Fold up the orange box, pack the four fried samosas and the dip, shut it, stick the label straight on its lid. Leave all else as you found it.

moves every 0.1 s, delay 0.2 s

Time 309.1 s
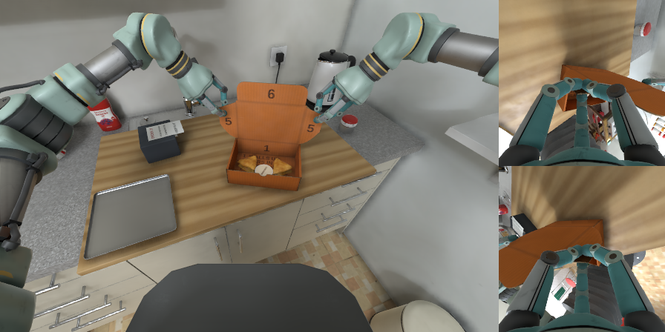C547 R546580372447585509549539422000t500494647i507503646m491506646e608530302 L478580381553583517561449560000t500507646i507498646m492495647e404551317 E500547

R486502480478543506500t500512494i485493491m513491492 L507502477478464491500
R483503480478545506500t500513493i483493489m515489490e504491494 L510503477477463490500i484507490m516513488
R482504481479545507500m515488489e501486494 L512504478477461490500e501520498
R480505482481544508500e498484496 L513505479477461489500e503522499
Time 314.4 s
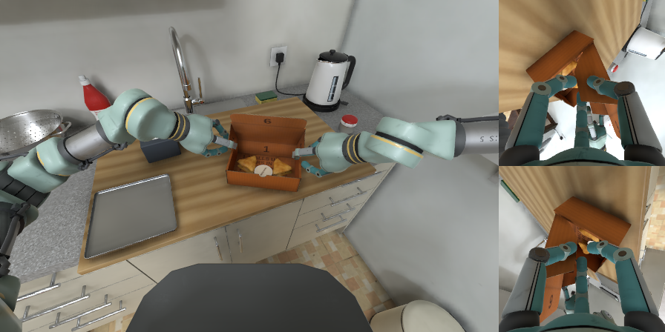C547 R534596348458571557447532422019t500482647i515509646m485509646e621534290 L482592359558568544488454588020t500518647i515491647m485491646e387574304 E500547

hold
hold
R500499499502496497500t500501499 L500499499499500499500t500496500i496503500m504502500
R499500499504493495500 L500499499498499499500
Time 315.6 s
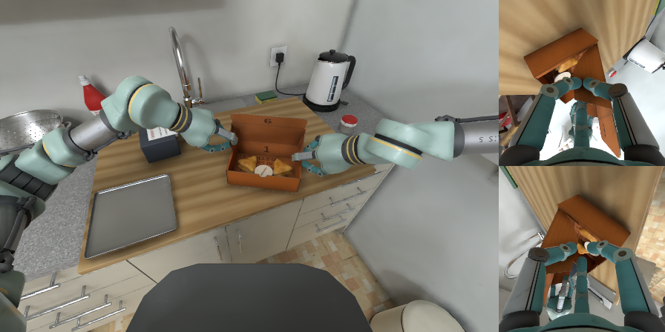C547 R534596348458571557460542419019t500483646i515509646m485509646e621533290 L483591359558572539476469592006t500510647i508496648m488492648e390573307 E500547

Lt500492495i489506493m513508493
Lt500488492i483510488m519511489
Lt500489494i485508490m516510490
Lt500492495i488506492m514508492
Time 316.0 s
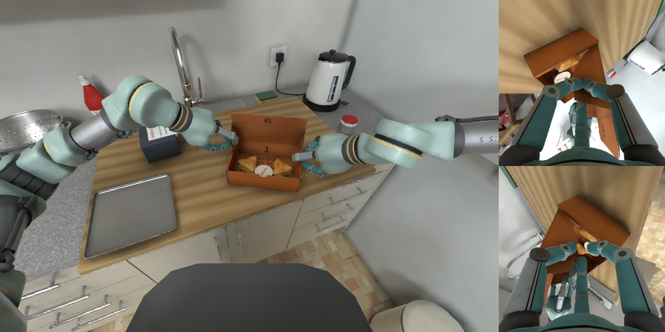C547 R534596348458571557460542419019t500483647i515509646m485509646e621533290 L483591360557572539476470592003t500508647i506497647m488492647e390573307 E500547

hold
hold
L501499499t500492496
Rt500501499
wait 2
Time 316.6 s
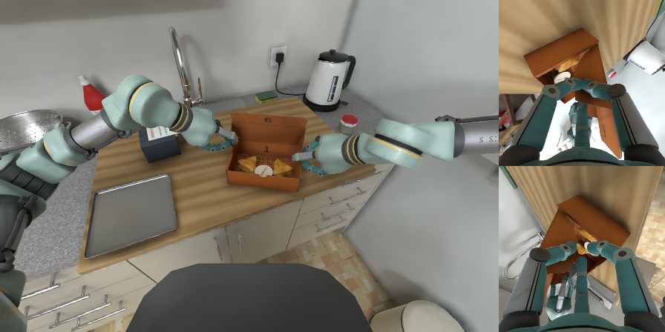C547 R534596348458571557460542419019t500482647i515509646m485509646e621533290 L483591360557572539476470592002t500508646i506498646m488494647e390573307 E500547

hold
R499502497e497499503 L499502497503500499500
R499506496t500499500 L499506495505500499500
R499508495 L498510493507500498500
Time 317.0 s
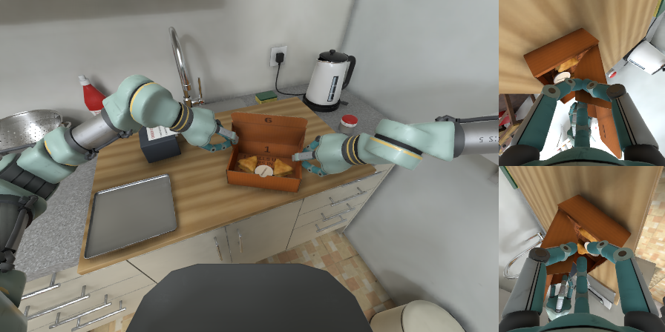C547 R534597348458571557460542419019t500483646i515509646m485509646e621533290 L483591360557572539476469592002t500508646i506498646m488494647e391573307 E500547

R499509496 L498512492508501498500
R499507497 L498513492509501498500
L497512493509500499500
Re501506501 L498508495506500499500
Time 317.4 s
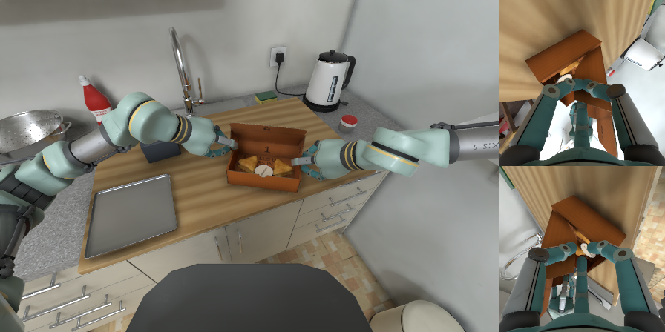C547 R534600347458571557460542419019t500483646i515509646m485509646e621535291 L483595358559567545476462589002t500507646i506498646m488493647e388577304 E500547

hold
Rt500500501
R499499499
hold
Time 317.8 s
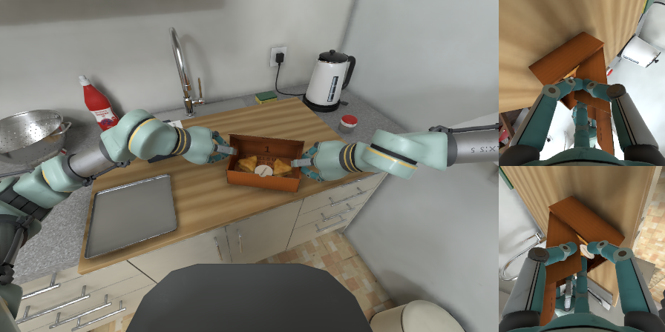C547 R534601347458571557460542419019t500482646i515509646m485509646e621537291 L482597357559563550475456586002t500508646i506498646m488493647e386582300 E500547

hold
hold
R499498495t500495500i503502500m497502500
R499498489t500485500i511506501m489506500
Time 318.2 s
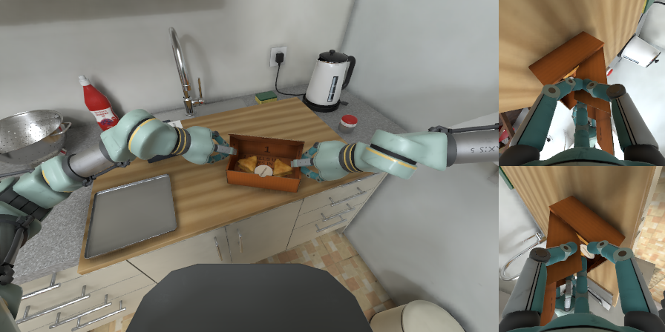C547 R534601347458571557460542419019t500483647i515509646m485509646e621537291 L482597357559564549475456586002t500508646i506498646m488493647e386582300 E500547

R500496483t500476499i518510500m482510500
R502494479t500470497i520511500m480512500
R517493481t500483499
R533493487500499500500t500495500
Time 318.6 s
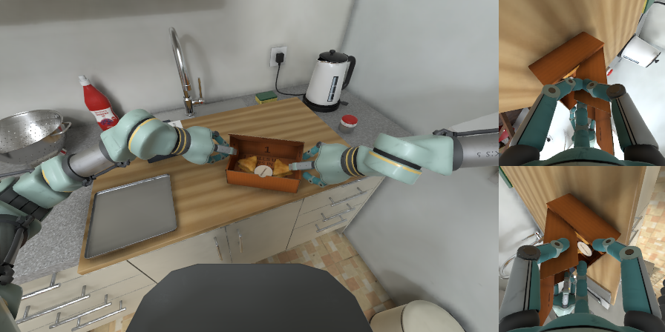C547 R534600343458571557460542419048t500465647i527516647m473515647e622537290 L482597357559564549475456586002t500508646i506498646m488493647e386582300 E500547

R547491501499497500500t500503501i503502500
R550489514499493501500 Lt500491495i486506492m514508491
R539487528498489501500e513500475 Lt500492496i488505493m513507493
R524487537498485502500e501503499
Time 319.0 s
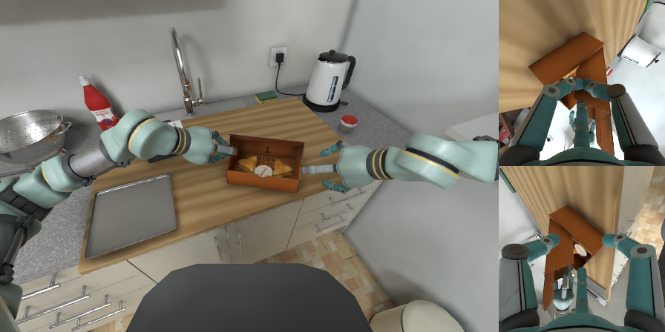C547 R546598340457571556462542417072t500455646i538522646m462522646e630538278 L482597357559564549475456586002t500508646i506498646m489493647e386582300 E500547

R511487543498483502500e492503518
R501489548498481502500e484506533 Lt500495498i492503496m508505496
R493490551498479502500e476512545 Lt500495497i491503495m508505495
R480494552498477503500 Lt500493496i489504494m510506494
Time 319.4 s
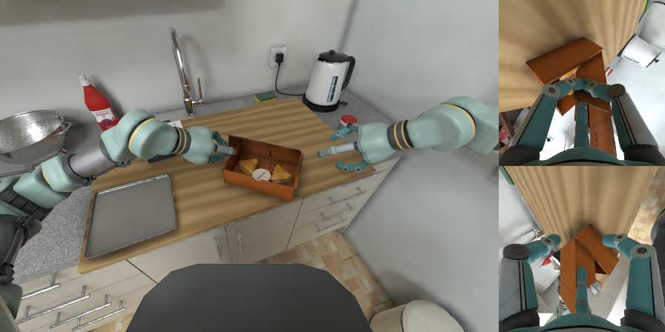C547 R555594354446571545477539411072t500456646i538522646m462522646e632539274 L482597357559564549475456586001t500508646i506498646m490494647e386582301 E500547

R468498551498475503500 Lt500492496i487505493m512507493
R457503545498475503500 Lt500495498i491503496m507505496
R450506538498475503500 Lt500494497i490504495m509505495
R449510525499481502500 Lt500492496i488505493m511506494
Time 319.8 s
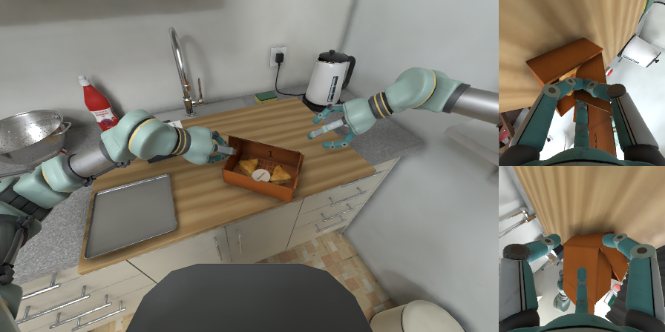C547 R547593372434571525503535406072t500456646i538522646m462522646e621543292 L482598357559564549475456586001t500508646i506499646m490494647e386582300 E500547

R451512512500489501500 Lt500491495i487506492m512507493
R459513502501496500500 Lt500492496i488505493m511507494
R467510497 Lt500495498i492503496m507505496
R479508495
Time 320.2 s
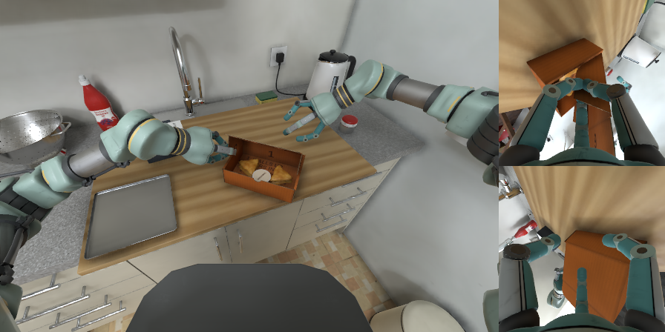C547 R529597380428569508522533408072t500456646i538522646m462522646e602548310 L482598356559564549475456586001t500508646i506499646m490494647e386582300 E500547

R490505494
R497504494 Lt500494497i490503495m508505495
R500503495 Lt500492496i489504494m510506494
Lt500491495i487505492m511507493
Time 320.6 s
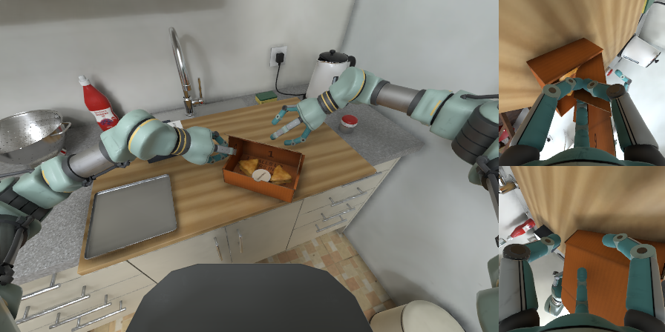C547 R521600379428569508522534409072t500456646i538522646m462522646e598550313 L482598356559563549475456586001t500508647i506499647m490494647e386582300 E500547

hold
hold
R502497493500505500500
R505495488500511500500
R506494484501515500500
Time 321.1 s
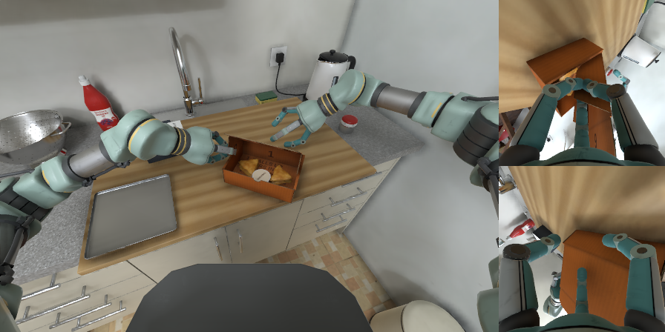C547 R521601379428569508522534409072t500456646i538522646m462522646e599550312 L482598356559564549475456586001t500508646i506499646m490494646e386582300 E500547

R505494485501514500500
R502498487501509500500
R499501490500504500500e504494496
R498503492e500499500
